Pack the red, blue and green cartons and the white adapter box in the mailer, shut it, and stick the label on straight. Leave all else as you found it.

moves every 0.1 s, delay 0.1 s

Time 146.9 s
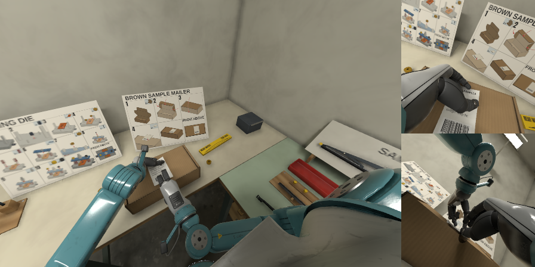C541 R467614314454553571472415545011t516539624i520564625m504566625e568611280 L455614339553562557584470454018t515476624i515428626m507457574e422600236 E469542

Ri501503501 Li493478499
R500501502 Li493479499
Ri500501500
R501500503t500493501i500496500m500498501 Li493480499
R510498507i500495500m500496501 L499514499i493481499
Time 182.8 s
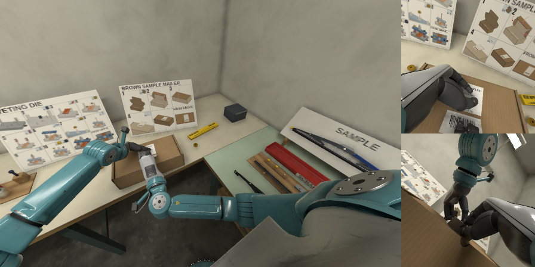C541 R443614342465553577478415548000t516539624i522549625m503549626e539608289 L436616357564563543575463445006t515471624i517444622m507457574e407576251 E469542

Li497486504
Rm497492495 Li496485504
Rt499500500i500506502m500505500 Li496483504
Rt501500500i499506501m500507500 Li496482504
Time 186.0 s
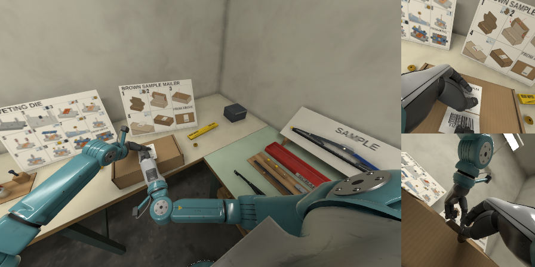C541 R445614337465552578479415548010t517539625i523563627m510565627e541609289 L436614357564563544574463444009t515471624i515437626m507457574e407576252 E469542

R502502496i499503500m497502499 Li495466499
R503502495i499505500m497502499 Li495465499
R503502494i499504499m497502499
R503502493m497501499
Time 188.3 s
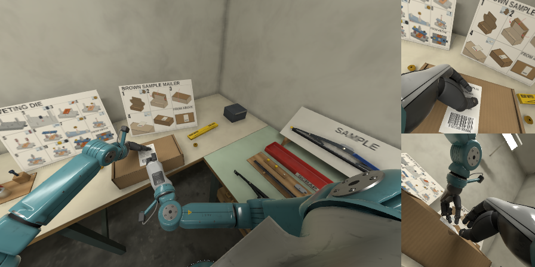C541 R455612336465555576477417550014t515533624i521562626m504562625e553610289 L437615357564563544574463444009t515471624i515437625m507457574e407576252 E469542

R521497530496500498500e521492517
R511501533496500498500 Li494466500
R504505533496500498500
R500510526497500499500
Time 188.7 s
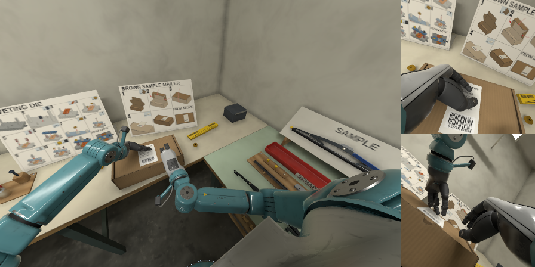C541 R464611347467560573475420554014t515532624i521561626m504561625e559607296 L437615357564563544574463444009t515471624i515436625m507457574e407576252 E469542

R499517514
R499516506 L498513498
L500509495i495467500
R499506502t499496501 L502507490
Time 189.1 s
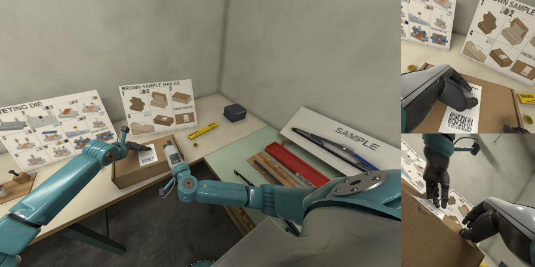C541 R463615352467561572475421555010t516537623i521561626m504561625e559607296 L437614357564563544574463444011t515471624i515434626m507457574e406576251 E469542

Rt499494501 L503509485i495472499
Rt499493502 L503511482i495478499
Rt499491502 L503513481i495486499
Rt498490502 L502514484i493494499
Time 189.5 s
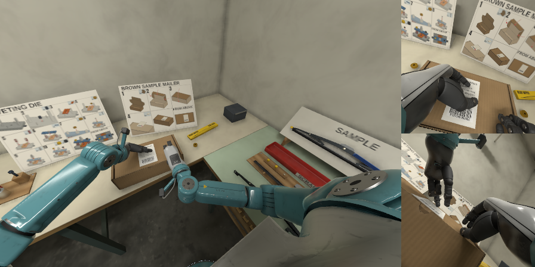C541 R463615352467561572475421556009t516537623i521561626m504561625e559607296 L440612352564563544574464443020t515471624i517415627m507457574e403578246 E469542

Rt499489502 L500514490i492501499
L499514494i492507499
Rt499488503 Li493511499
Rt499488503 Li494513499
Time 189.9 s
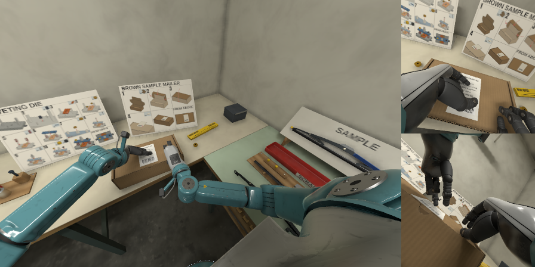C541 R463615352467561572475421556010t515536623i521561626m504561625e559607296 L440613349563563545575465443019t515471624i515418627m507457574e403579245 E469542

Rt499487503 Li496512499
Rt499487503 Li497508499
Rt499486503 L500509502i497505499
Rt499485503 L497507508i497502499
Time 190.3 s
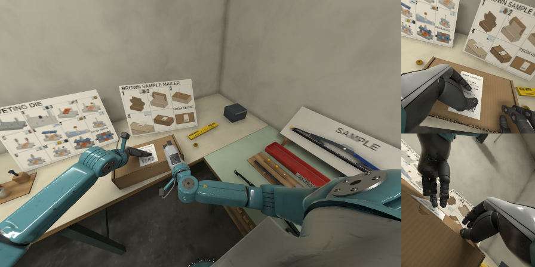C541 R463615352466561572475421556011t515535624i521561626m504561625e559607296 L440614348563564543575464445010t515471624i515436626m507457574e403579245 E469542

L495505514
Rt500484502 L493504517i496496500
L492502517i496494501e506491512
Rt499483502 L492500516i496492501
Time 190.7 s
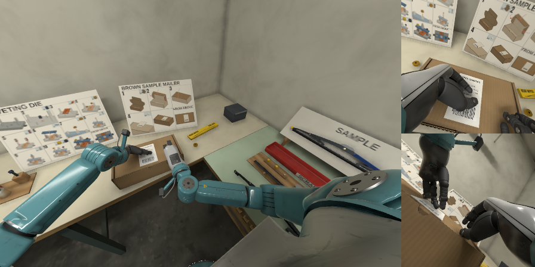C541 R463615352466561572475421555011t515535624i521561626m504561625e559607296 L438615354564564542574462445007t515471624i516442624m507457574e406576250 E469542

Rt499483502 L493496513i495491501
Rt499483502 L495491508i495491501
Rt499482502 L497490504i496493501
L499494502i499500500
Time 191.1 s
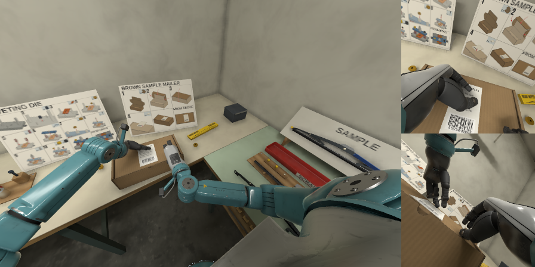C541 R463615352466561572475421555012t515534624i521561626m504561625e559607295 L436613358564564542574462445011t515471624i514432626m507457574e407574252 E469542

Rt499482503 Li500504499
Rt499482503 Li501504499
Rt499481503
Li500501500
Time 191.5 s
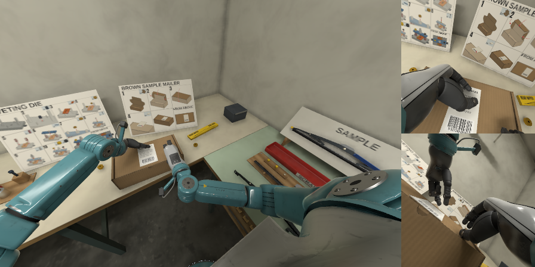C541 R463614352466561572475420555013t515533624i521561626m504561625e559607296 L436612358564564542575462445010t515471624i515435625m507457574e407573253 E469542

hold
hold
Rt499481503
Rt499480503
L499501501
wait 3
Rt499479502 L512502494
L523503487
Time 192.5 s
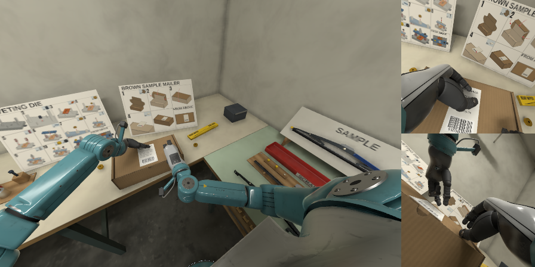C541 R463614352466560572475420555013t515533625i521561626m504561625e559607296 L437612357564564542575462445010t515471624i515435625m507457574e407574252 E469542

L525506485
L519508488
Rt498478502 L507511491
L494511494
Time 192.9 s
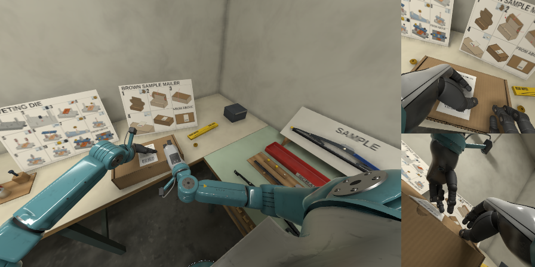C541 R463614352466560572475420555013t515533624i521561626m504561625e559607296 L445615352564564543575462445010t515471624i515436625m507457574e407578249 E469542

L484508493e489500490
L478506490e485498487
L475505489i499494502e485498486
L477504490i499493502e487499487
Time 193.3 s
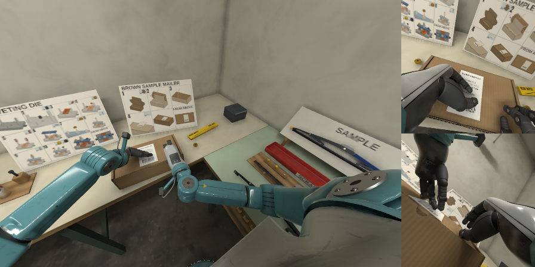C541 R463614352466560572475420555014t515533624i521561626m504561625e559607296 L438616348564564543574462445007t515471624i516441624m507457574e402578244 E469542

Rt498478501 L485504494i498491502e492500492
Li498490502e497500497
Li497489502
Li497488502
L497503500i497487502
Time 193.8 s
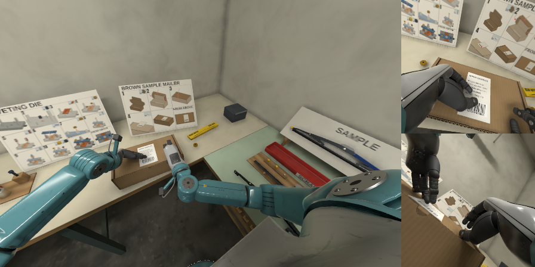C541 R463614352466560572475420555014t515532623i521561626m504561625e559607296 L435615346564564543574462445007t515471624i516441624m507457574e400578242 E469542

Rt498479503 L501497499i497487502
L507490499i497486502
Rt498480503 L520491497i498489502
L531497495i500500501
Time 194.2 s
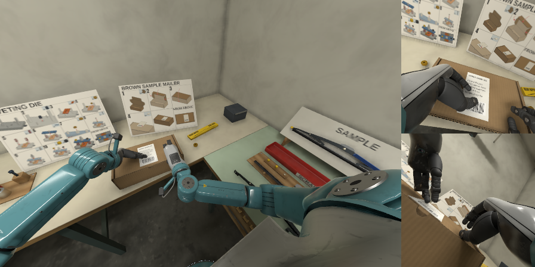C541 R463614352466561572475420555014t515532624i521561626m504561625e559607296 L437613346564564542575462445013t515471624i514428626m507457574e400577243 E469542

L534503493i501507499
L529505495i501509498
L516511497i501506499
Rt499480502 L503515498e501504497
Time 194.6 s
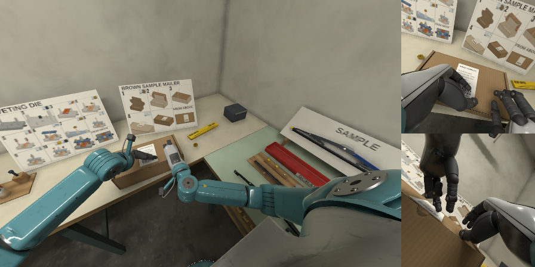C541 R463614352466561572475420555014t515532624i521561626m504561625e559607296 L450614343564564542575462445011t515471624i515434625m507457574e405581244 E469542

L489511495i500501500
L481508491
Rt499481503 L476506489i498494501
L475505489i498492502
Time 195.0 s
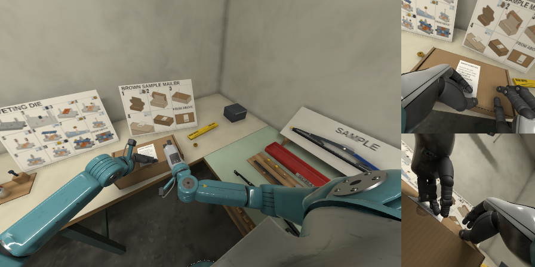C541 R463614352466561572475420555014t515533624i521561626m504561625e559607296 L445616341564564543574462445007t515471624i516442624m507457574e400581240 E469542

L478501490i498490502
Rt498481502 L483496494i498489503
L491492504i497489502
L498490516i498492502
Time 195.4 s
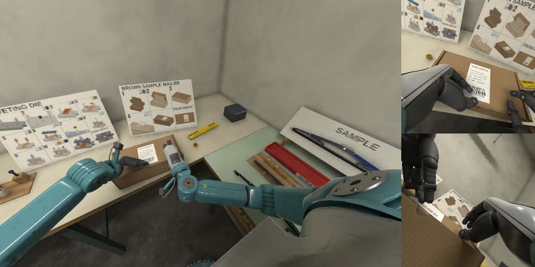C541 R463614352466561572475420555013t515533624i521561626m504561625e559607296 L438615337564564542575462445010t515471624i515436626m507457574e397580237 E469542

L504493528i499498500e511490524
Rt499480502 L505498536i501503499
L506500540i501505499
L506501540
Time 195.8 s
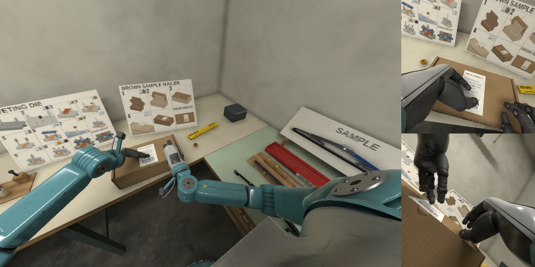C541 R463614352466561572475420555013t515533624i521561626m504561625e559607296 L440613349564564542574462445011t515471624i515433626m507457574e404576248 E469542

L505504533i500502500
L502508522
L495511509
L489510500
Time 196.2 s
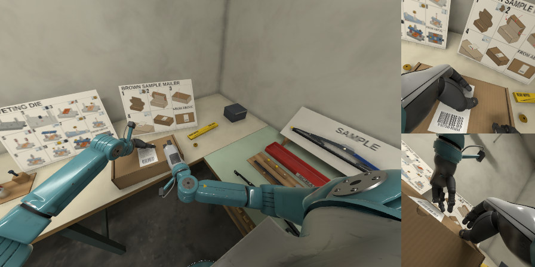C541 R463614352466561572475420555013t515533624i521561626m504561625e559607296 L441614361564564542574462445010t515471624i515437625m507457574e412574256 E469542

L482508493
L477506490i499494501
L475506489
L476504489i498491502e484499488
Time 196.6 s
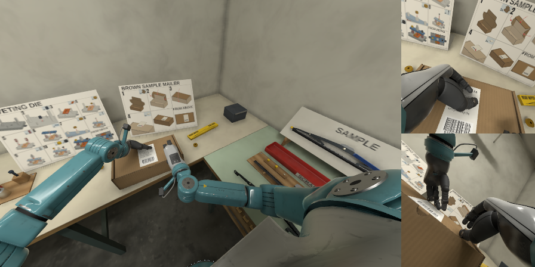C541 R463614352466561572475420555014t515533624i521561626m504561625e559607296 L434615359564564543574462445007t515471624i516442624m507457574e407575252 E469542

L483497492i498489502e486495491
L491490496i497488502
L497491499i498491502
Li499500500
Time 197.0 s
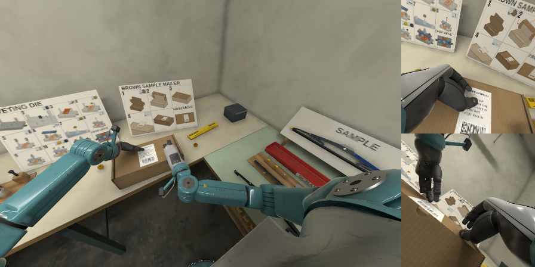C541 R463614352466561572475420555014t515533624i521561626m504561625e559607296 L429613356564564542575462445012t515471624i514432626m507457574e403573249 E469542

Li501504499
Li501505499
hold
Li500502500
R500507500t499477502i500503500m500503500 L500499500t500504500i500497500
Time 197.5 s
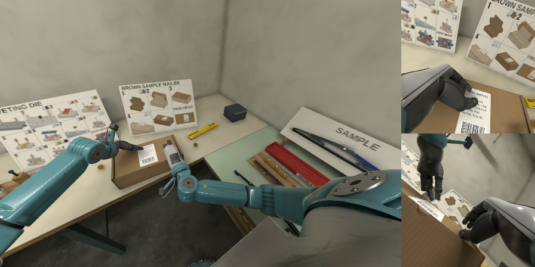C541 R463614352466561572475420555014t515533624i521561626m504561625e559607296 L429612355564564542575462445010t515471624i515435625m507457574e403573249 E469542

R500497500t499470501i500509500m500509500 L500488500t500509500i500491500
R502485500t500462499i500514500m500514500 L499477499500499500500t500514500i500486500
R510475500498502501500t500458496i500517500m500517500e507496505 L497470491501494501500t500516500i500484500
R521471500497504504500t500463494i500515500m500515500e513496505 L494469479501489501500
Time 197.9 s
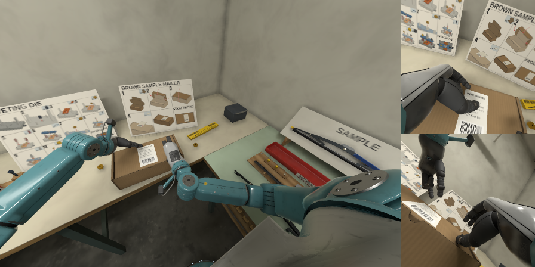C541 R465608352467562571476421557056t516504625i521575626m504575625e560606296 L428604354562565545577463448029t515484624i515422625m507457574e400571248 E469542

R533470502496507507500t502477494e520496501 L490470467502483502500
R542471502494508509500t501507501e525496498 L488473459502479503500
R543473503494509509500t501520504e526495497 L488475458502478503500
R540477502495508508500t500522504e522496497 L490478461502480502500
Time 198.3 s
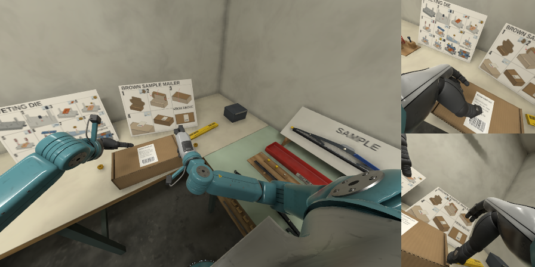C541 R481596353467563570491424565075t517494623i521584626m504584625e570604297 L423592339544565562590467470039t515490624i515416625m507457574e392570238 E469542

R531482502496507507500t499515501e517496497 L492482470501484501500
R522487502497505505500e511497498 L494488478500489501500
R512493501t499504500 L496494489500494501500
R504498500 L499499496
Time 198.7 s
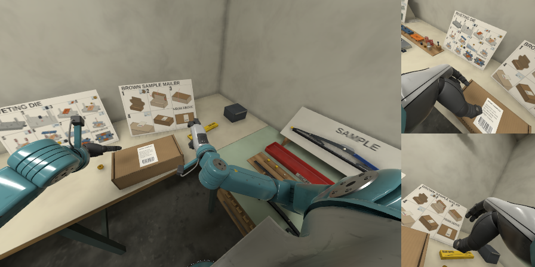C541 R491590353467564569502427568060t516509624i521584626m504584625e576603296 L420586329532564570594469486039t515490624i515416625m507457574e390570235 E469542

R500500501500501500500
hold
hold
hold
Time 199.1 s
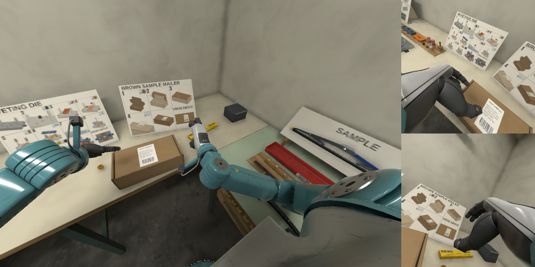C541 R491590354468564569502427568060t516509624i521584626m504584625e575603296 L420586329532564570594469486039t515490624i515416625m507457574e390570235 E469542

hold
R500500499
R501499498
hold
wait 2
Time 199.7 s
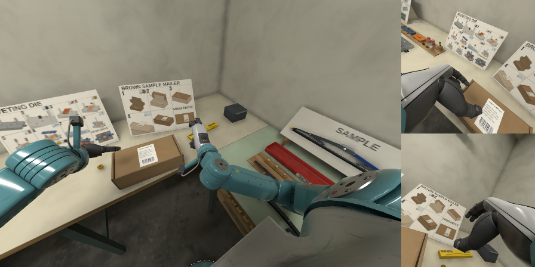C541 R491590353468564569502427568060t516509624i521584626m504584625e575603296 L420586329532564570594469486039t515490624i515416625m507457574e390570235 E469542

hold
hold
hold
hold
